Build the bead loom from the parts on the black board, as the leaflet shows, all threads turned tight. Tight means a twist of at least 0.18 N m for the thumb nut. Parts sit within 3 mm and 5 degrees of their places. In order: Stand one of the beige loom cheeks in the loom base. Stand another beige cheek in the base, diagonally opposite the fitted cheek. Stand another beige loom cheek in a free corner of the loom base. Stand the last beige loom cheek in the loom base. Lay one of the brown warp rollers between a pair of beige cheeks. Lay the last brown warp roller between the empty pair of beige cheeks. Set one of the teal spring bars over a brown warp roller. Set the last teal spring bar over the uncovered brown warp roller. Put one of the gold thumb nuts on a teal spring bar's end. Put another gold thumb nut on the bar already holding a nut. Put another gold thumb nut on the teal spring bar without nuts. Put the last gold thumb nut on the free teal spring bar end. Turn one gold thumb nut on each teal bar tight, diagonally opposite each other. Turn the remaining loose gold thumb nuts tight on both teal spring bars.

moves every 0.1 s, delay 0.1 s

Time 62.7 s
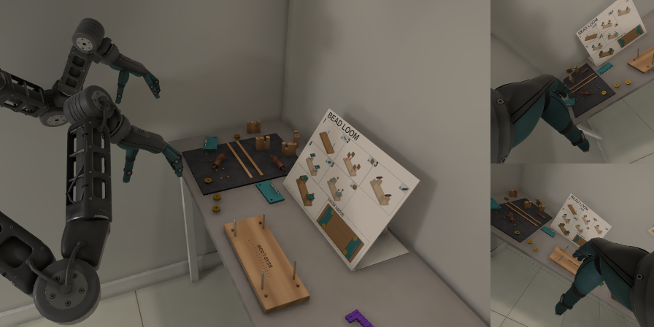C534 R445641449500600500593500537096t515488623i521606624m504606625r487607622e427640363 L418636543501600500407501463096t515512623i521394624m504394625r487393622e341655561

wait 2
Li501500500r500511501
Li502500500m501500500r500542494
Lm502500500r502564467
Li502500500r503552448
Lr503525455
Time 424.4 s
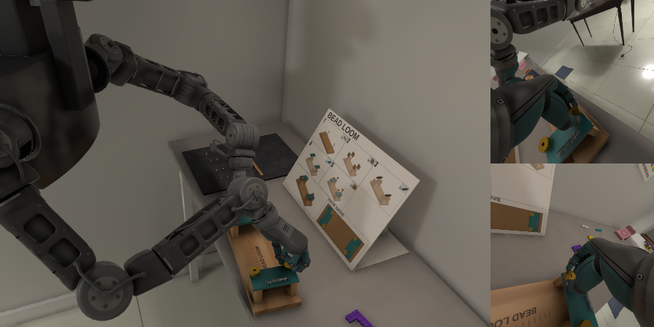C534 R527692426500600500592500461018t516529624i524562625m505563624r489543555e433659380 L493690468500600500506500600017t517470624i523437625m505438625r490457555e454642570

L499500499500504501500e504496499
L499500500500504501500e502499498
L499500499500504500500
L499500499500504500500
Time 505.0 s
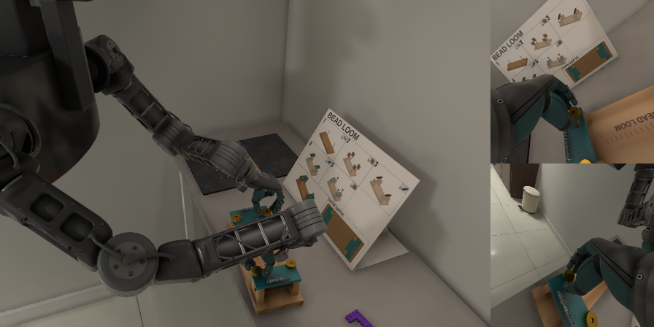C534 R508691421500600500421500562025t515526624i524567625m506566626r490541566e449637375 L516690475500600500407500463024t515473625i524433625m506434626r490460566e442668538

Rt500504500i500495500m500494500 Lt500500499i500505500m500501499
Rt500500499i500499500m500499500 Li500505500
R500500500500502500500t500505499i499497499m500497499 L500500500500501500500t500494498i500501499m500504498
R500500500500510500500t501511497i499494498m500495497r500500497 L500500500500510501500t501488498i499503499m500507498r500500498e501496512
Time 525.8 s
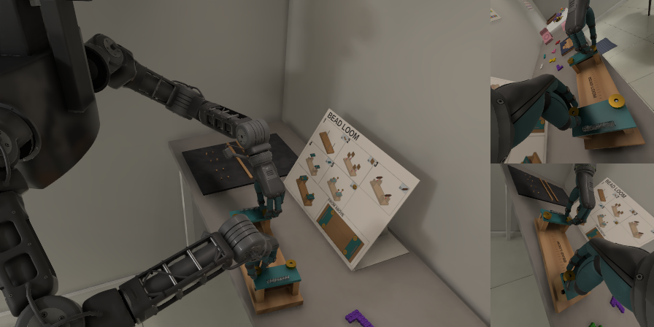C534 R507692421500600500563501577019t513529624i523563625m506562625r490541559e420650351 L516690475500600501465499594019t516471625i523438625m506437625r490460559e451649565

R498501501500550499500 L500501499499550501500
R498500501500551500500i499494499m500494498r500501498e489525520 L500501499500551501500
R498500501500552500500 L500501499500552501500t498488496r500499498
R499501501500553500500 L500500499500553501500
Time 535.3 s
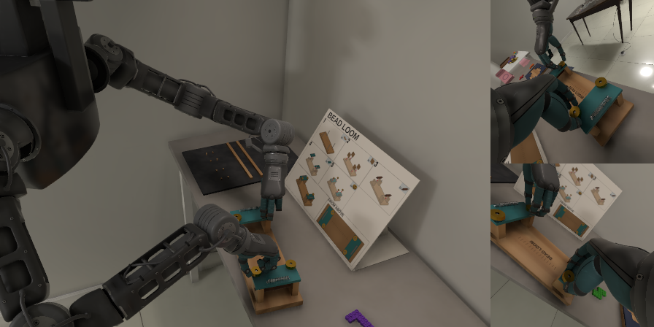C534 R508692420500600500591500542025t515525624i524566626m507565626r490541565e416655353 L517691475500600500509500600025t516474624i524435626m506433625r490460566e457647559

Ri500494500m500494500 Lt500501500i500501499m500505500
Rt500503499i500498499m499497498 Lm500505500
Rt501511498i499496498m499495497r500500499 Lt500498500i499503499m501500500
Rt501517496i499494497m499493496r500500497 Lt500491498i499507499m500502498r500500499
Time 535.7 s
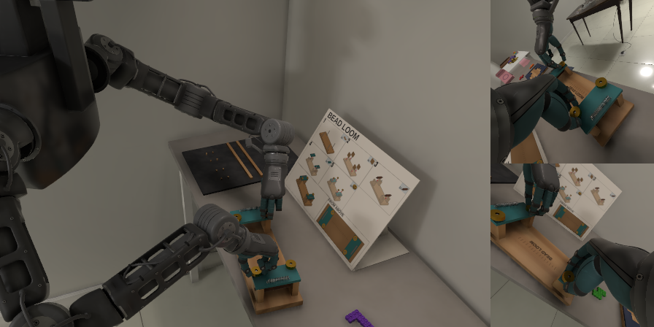C534 R508692420500600500591500542021t515525624i524562626m506560626r490541565e416655353 L517691474500600500509500600022t515474625i524437625m506438626r490460566e457647559

Rt501517496i498492497m500492496 Lt501486496i499509498m500504497r500500497
Ri498491497m500491496r500500497 Li499509498m499506498
R500499501500503500500r500500497 L500500500500503500500t501487496r500500497
R500499501500508500500 L500500500499508500500t501487497i498509497r500500497
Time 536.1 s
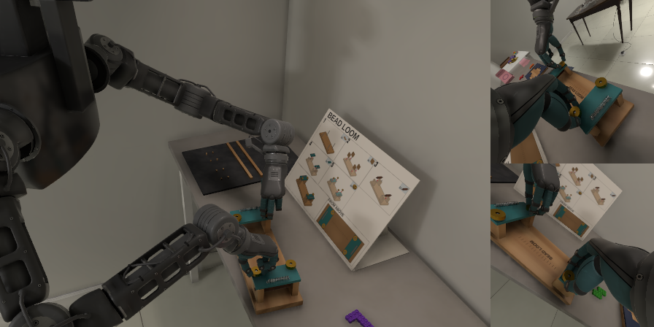C534 R508692420500600500591500542018t515528624i523562625m506560625r490541562e416655353 L517691474500600500509500600019t515472624i525438626m506438625r490460564e457647559

R500500500500515500500r500500497 L500500500500515500500i498510497m500505498
R500500500500522500500 L500500501500522500500t500486497r500500497
R500499500500526500500t503516496r500501497 L500500501500526500500t500484496i498511497r500499497
R499499499500527500500e502510515 L500500501500527500500t499483495i498512496m500505498
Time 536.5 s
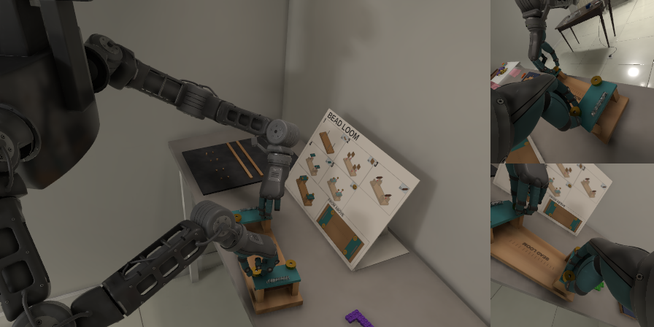C534 R508692421500600500597500523018t512528624i523561625m507560625r490541559e416658356 L517691474500600500529500596018t517472624i524438626m506440625r490460560e460646555

R499499499500527500500t507516496r500501498 L499500500500527500500r500499498
R499500500500527500500 L499500500500527500500t497484495r500499498
R499500501500527500500m499493497r500501499 L500499501500527500500
R500500501500527500500 L500499501501527500500
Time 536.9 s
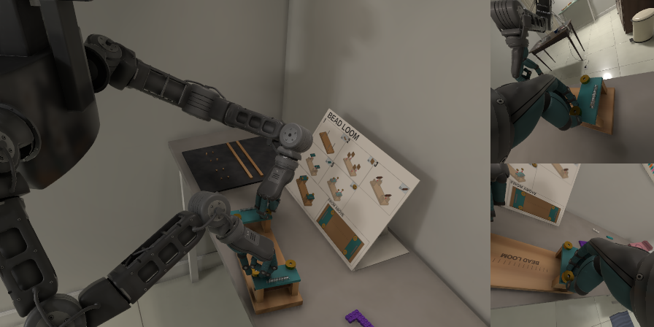C534 R507692420500600500598500480016t511529624i523561625m506558625r490542556e417663366 L517691474500600499566500575017t518471624i525437626m505440625r490458557e467642544

R500500501500525500500t509516495 L500499501501524500500t495484495i497513496r500499499
R500499502500519500500i499491498m500498500 L500499500500520500500
R501500502500512500500 L500499500500513500500
Ri499489497m500501501 Lt494483495i498514495m501502499
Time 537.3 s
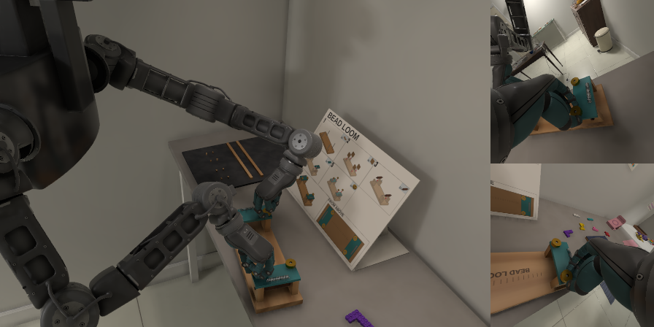C534 R507692420500600500588500452012t511531623i523562625m506554623r490543556e419666372 L517691475500600500585500553017t519471624i524437626m505442624r490457556e470639538

R501499502500501500500
Rt510513496i498490496m500498498
Lt492482494
R502500502t505506499i499495499m500499500 Lt496491498i499507498m500501500
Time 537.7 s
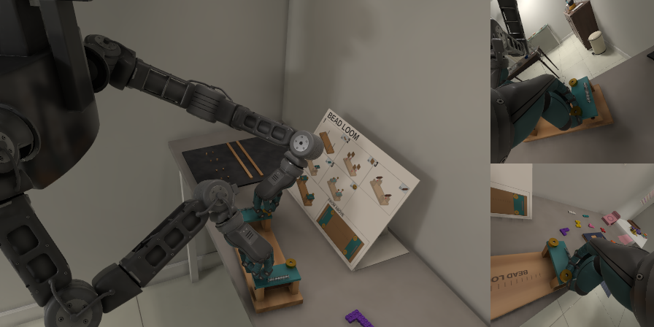C534 R507692419500600500585500448012t511531623i524562625m506553623r490543556e419666374 L517691474500600500587500549017t519472625i524437626m506442624r490457556e471639537

Rt499500500i500500501m500502501 Lt501500500i499500500m499500500
Rt500498500i500502500m500504502 Lt500502500i500498500m500498500
Rt501496500i500504500m500506501 Lt500504500i500496500m500495500
Rt503490500i500510499m500515501r500499502 Lt498508499i500489499m501487500r500501502
Rt505489501m500515501r500499505 Lt497508499i500491499m501488500r500501505
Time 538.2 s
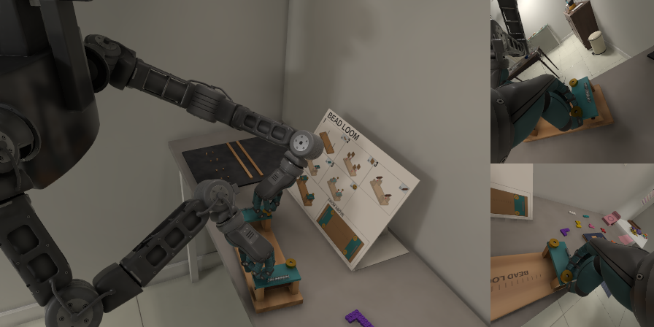C534 R507692420500600500585500448023t511526623i524566626m506560624r490543556e420666374 L517691474500600500587500548027t519477625i524432626m506436625r490457556e471639537

Rt504493501r500499505 Lt497502500i500495500r500501506
R500500500t503500501i500502500r500499506 Lm500497501r500501506
R500500500500497500500r500499505 L500500500500497500500t498497500i500501500r500501505
R500500500500492500500r500499504 L500500500500492500500r500501504
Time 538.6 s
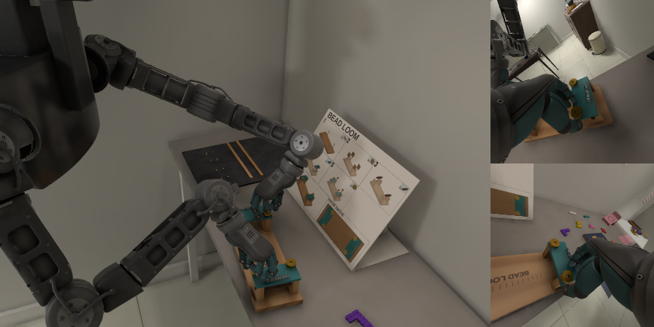C534 R507692420500600500586500449037t515520624i524573625m506571625r490541562e420666374 L517691474500600500587500549037t516479625i524427626m506428625r490459563e471639537

R500501500500480500500m501501500e495493480 L500501501500481500500e494504518
R500500501500466500500m501501501r500500501 L500501500500466500500
R500500500500457500500r500500501 L500501500500456500500
R500500501500453501500m500504501 L499500500500453500500
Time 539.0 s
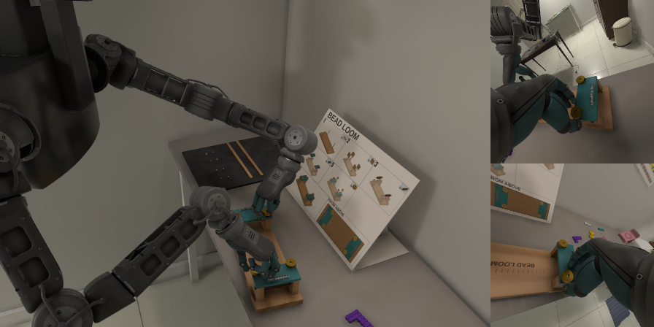C534 R507692420500600500598500481035t515521624i524573625m506571625r490540565e418664366 L517691474500600500565500576035t515478624i524428625m506428626r490460566e468641544

R501500500500458500500m500501500 L500500500500458500500
R502499500500467500500 L500500500499467500500
R501500500501478500500 L500500500499479500500
R500499500501488500500 L500500500500489500500
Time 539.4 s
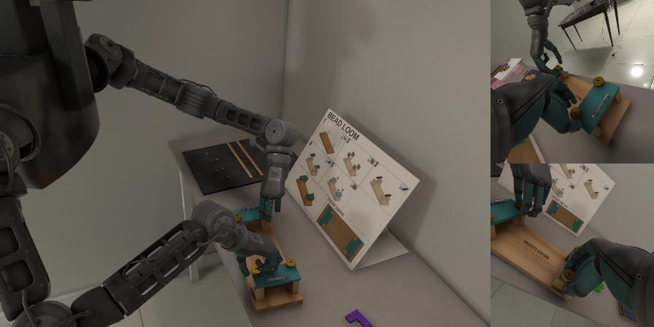C534 R508692421500600499593500537036t515521624i524573625m507573625r490540566e416655354 L517691475500600500514500599035t515478624i524428625m506428626r490460566e458647558

R500500500500495500500 L500500500500495500500
R500500500500498500500 L500500500
hold
hold
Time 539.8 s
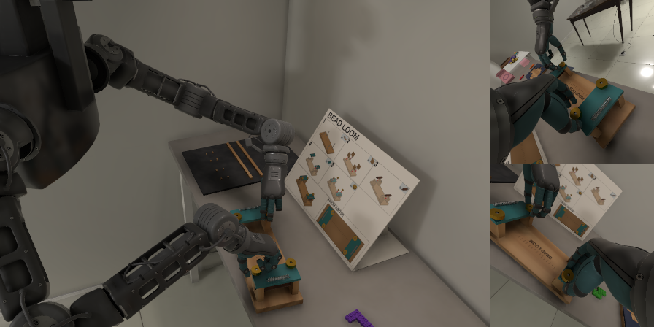C534 R508692420500600500591500542036t515521624i524573625m507572625r490540566e416655353 L517691475500600500509500600035t515478624i524428625m506428626r490460566e457647559

hold
R500501502t500505500i499496500m500495500 L500501502t500496500i500505500m500506500
R501502503 L500501503
Rt500505500i500496500m500495500 L500501503t500496500i500505500m500506500
Rt500504500i500496500m500495500 Lt500496500i500506500m500506500
R500500500t500499500i500496500m500495500 Lt500496500i500505500m500506500
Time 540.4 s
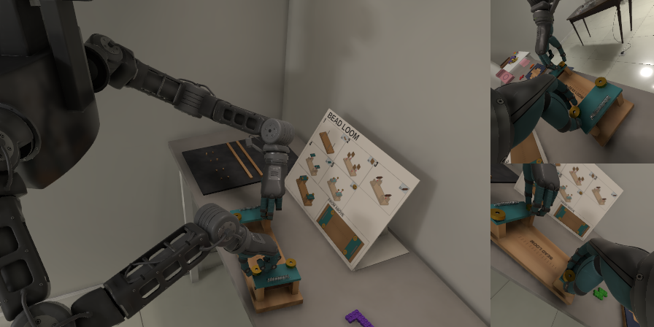C534 R508692421500600500591500542028t515525624i524569625m507568625r490540566e417655354 L517691475500600500509500600027t515475624i524432626m506433626r490460566e457647560

Rt500499500i500496500m500495500 Lt500496500i500506500m500506500
Ri500496500m500495500 Lt500501500m500503500
Ri500496500m500495500 Lt500495499i499503499m500503498
Ri500496500m500494500 Lt501489497i499505498m500505497r500500497
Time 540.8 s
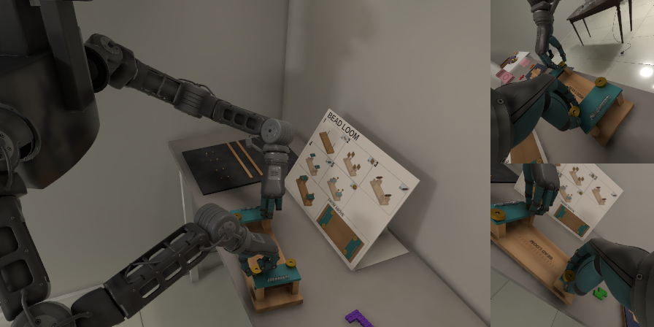C534 R508692421500600500591500542023t515525625i524564625m507562625r490540566e417655354 L517691475500600500509500600021t515473625i524437626m506438626r490460566e457647560

Rt500503500i500499500m500498499 Lt501484496i499506498m500506497
Rt500508499i499498499m499497498r500500499 Lt501486496i499507498r500500497
Rt501512497i499496498m499496497r500500497 Lt501486496i499508497m500507497r500500497
R499500500500501500500t502518495i499492497m499492496
